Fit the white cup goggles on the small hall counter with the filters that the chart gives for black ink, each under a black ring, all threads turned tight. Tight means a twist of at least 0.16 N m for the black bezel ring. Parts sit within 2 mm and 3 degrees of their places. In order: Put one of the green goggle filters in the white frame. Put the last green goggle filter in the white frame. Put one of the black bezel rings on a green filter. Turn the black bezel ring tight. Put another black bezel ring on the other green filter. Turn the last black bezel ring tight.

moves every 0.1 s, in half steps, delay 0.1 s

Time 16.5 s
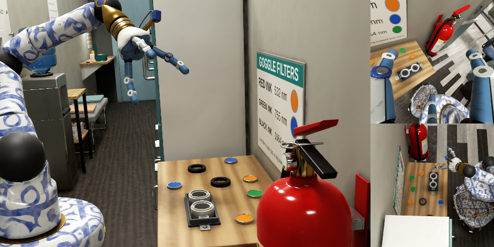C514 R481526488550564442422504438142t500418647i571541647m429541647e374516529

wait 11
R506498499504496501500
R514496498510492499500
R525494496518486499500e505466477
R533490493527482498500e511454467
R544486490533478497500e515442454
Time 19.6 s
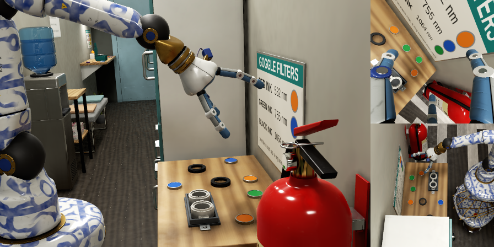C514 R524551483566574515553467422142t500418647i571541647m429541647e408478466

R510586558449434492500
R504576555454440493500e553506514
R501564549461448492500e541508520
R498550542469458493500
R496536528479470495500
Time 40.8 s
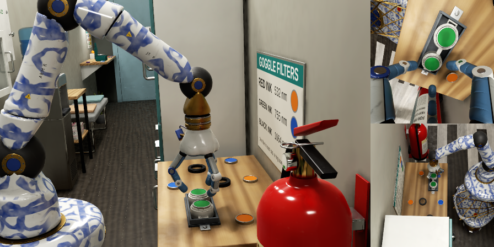C514 R503592478500600500600500499081t500450645i541524645m459524645e435485470

Ri526515503m474515503
Ri520511499m480511499
Rt500492498
hold
Rt500496499
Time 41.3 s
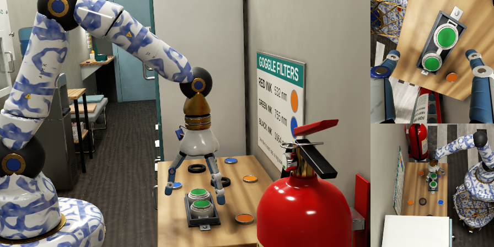C514 R503592478500600500600500499142t500419647i571541647m429541647e435485470

Rt500499500
R502498502500492500500t500507500i497499500m503498500
R504494513500462500500t500513500i492496500m508496500
R509492532500430500500t500512500i490495500m510495500
R518494559500414502500t500509499i491495499m510495499
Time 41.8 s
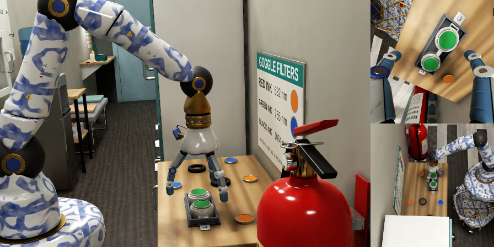C514 R504591481500600500597500525130t500429647i564537647m436537647e436485470

R524498584500412502500t500506500i491495500m509495500
R528502597500412500500t500505500i491495500m510494500
R530504599500412500500t500505500i490494500m510494500
R530504601500412500500t500505500i491495500m510494500
R530504601502414500500t500507500i491495500m510494500
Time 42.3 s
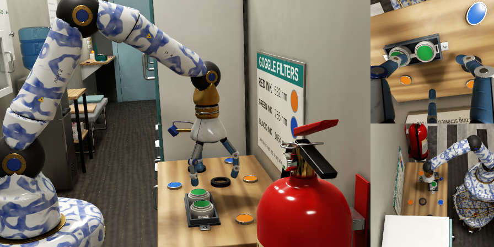C514 R511591505500600499550501587102t500438647i550529647m451529647e446490475

R528504601502412500500t500507500i490494500m510494500
R526506597500412500500t500508500i490494500m508495500
R526514587500412500500t500508500i496498500m504498500
R520522572500416500500t500509500i496498500m503498500
R512526540502434498500t500508500
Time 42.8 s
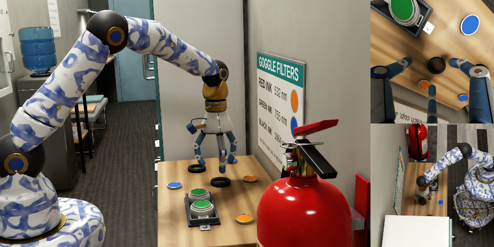C514 R517594528499600499473501596079t500450647i540523647m460523647e458501483

R504524513502454498500t500502500i493495499m507496499
R500514500502476498500t500512498i481489495m519489495
R500506498500492500500t500503499i497498499m503498499
Rt500501500i505503501m495503501
Ri511506502
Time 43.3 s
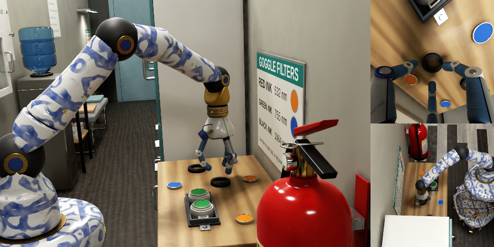C514 R518598530500600500452500588060t500458646i531518646m469518645e460503483

Rm493504501
hold
hold
hold
R500514500
R500530502
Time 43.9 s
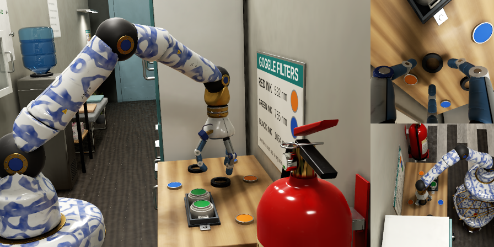C514 R518598530500600500453500588072t500456646i538522646m462522646e460503483

R501542504
R502544502
R500536500
R498522500
R498510500
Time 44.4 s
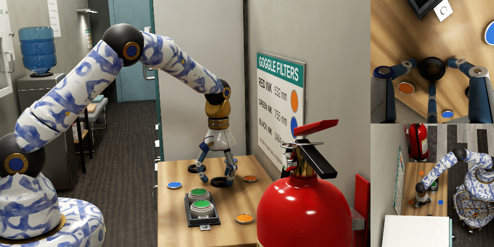C514 R518608531499600500453500588072t500456646i538522646m462522646e463507484

hold
R500504500
hold
Rm500501501
Ri500501501
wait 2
Rt500505500i496498500m504498500
hold
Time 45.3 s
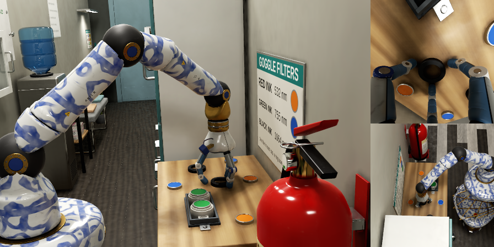C514 R518608531500600500453500588071t500456646i538522647m462522647e463507484

Rt500505500
Rt500505500i496498500m505498500
Rt500505500i496498500
Rt500505500i496498500
Rt500505500i496498500m504498500
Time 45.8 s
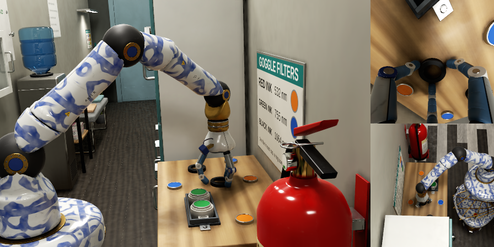C514 R518608531500600500453499588062t500465646i535520646m465520647e463507484

Rt500505500i496498500m504498500
Rt500505500i496498500m504498500
Rt500505500i496498500m504498500
Rt500505500i496498500m504498500
Rt500499500i496498500m504498500
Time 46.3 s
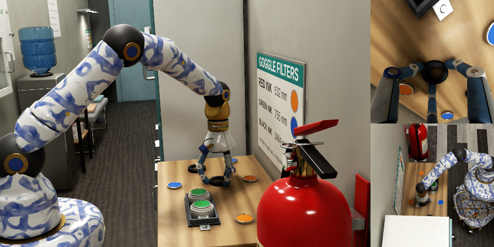C514 R518608531500600500453499588055t500471647i533519647m467519647e463507484

Rt500502499i497498499m503498499
Rt500507498i491495498m509495498
Rt500512496i486492496m514492496
Rt500513495i484491495m516491495
R500498498t500511496
R500488498
R500466500
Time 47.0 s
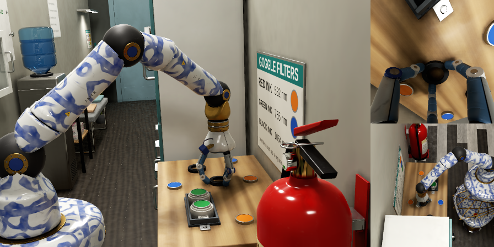C514 R518607530500600500453500588051t500474646i532519646m468519646e463506484

R500442500
R497424492500480500500
R491412478500446500500
R478420456500420500500
R466446430500412502500
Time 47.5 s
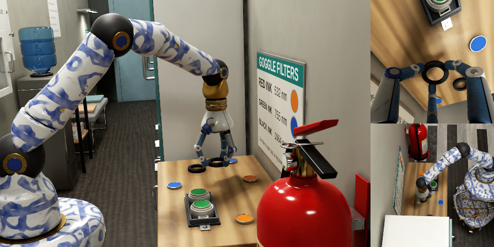C514 R516589526501600500427500568051t500473646i532518646m468519646e456498477

R459472411498410502500
R456488402498408502500
R455498406498408502500
R458502413499410504500
R466502430499420504500
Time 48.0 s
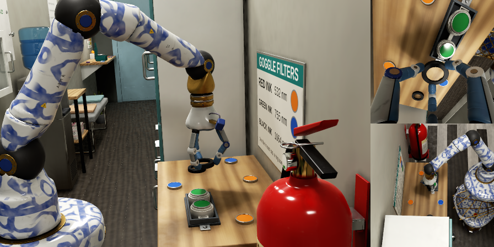C514 R505585503501600500400501493051t500474646i532518646m468519646e443488462

R477502450500436502500
R488502474498460502500
R496500489498482502500
R498500498
hold
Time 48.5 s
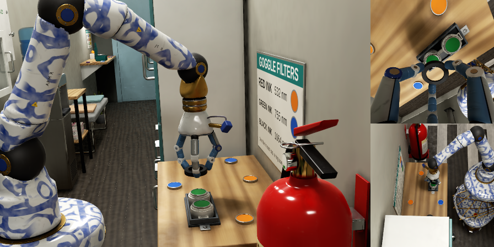C514 R501585496500600500408500461051t500474646i532518646m468519646e439486458

hold
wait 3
R502516500
R504532503
R506546503
R505550505
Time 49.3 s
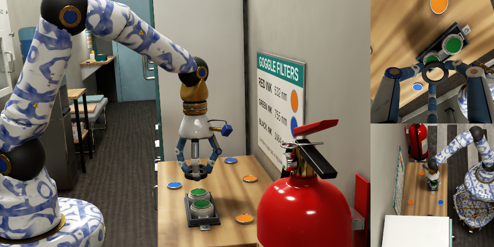C514 R502590496500600500408500462051t500473646i532518646m468519646e443488458

R504548503
R502538500
R500526500
R500514500500506498500
R500506498500544498500
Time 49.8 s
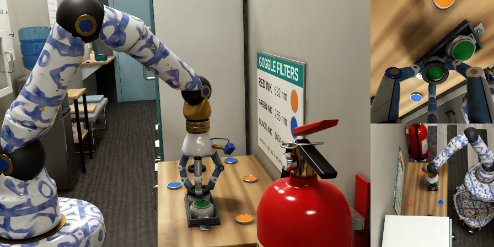C514 R503600497500600500407500462051t500474646i532518646m468519646e448491458

R501504494500586500500
R499504492500610500500
R497504492500616498500
R495502491500616498500
R495502493500614500500
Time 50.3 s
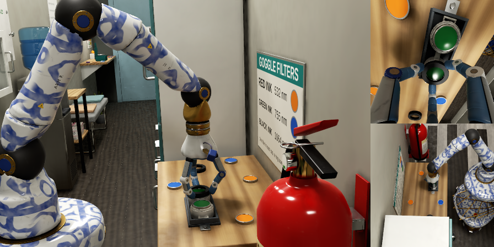C514 R503600495501600500409500541051t500473646i532518646m468519646e445489464

R493504495500616500500
R493502495500614500500
R492502497500616500500
R492504499500614500500
R490502501500616500500i484493496m516492496
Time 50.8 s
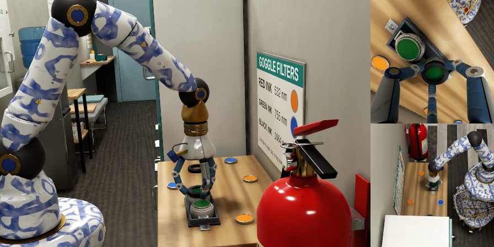C514 R501600494500600500488500599051t500473646i532518646m468518646e442488469

R490502501500614500500
R492502503500616500500
R493502505500616498500
R493504507500616498500
R495502507500616500500
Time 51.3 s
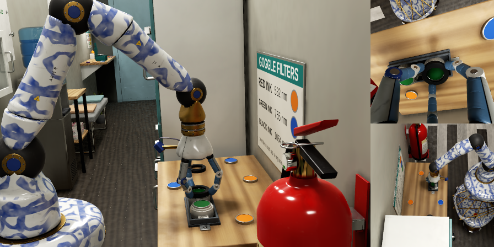C514 R499600495500600500578500562051t500474646i531519646m468519646e439487474

R497502508502616500500
R499502508500616500500
R499502508500614498500
R501502508500614498500
R503502507502614500500
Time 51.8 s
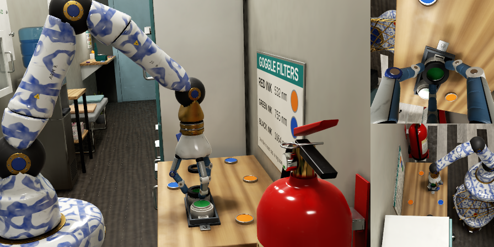C514 R499600497500600500594500465051t500474646i532519646m468520646e438487479

R503502507502616500500
R505502505500616500500
R505502505500616500500
R506502503500612498500
R506502501500614498500
